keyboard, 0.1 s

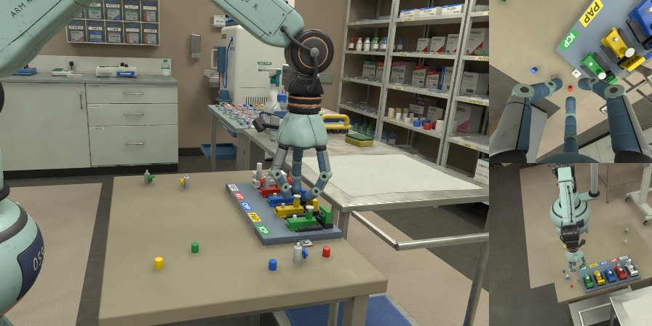R 110 258 713, 1 100 1, 88 -1 47, 30, tips 0 -23 146, 20 11 146, -20 12 146. Base. Camera 374, 1 28 96, 100 -4 0

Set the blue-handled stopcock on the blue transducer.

> d3 f8 s16 q10
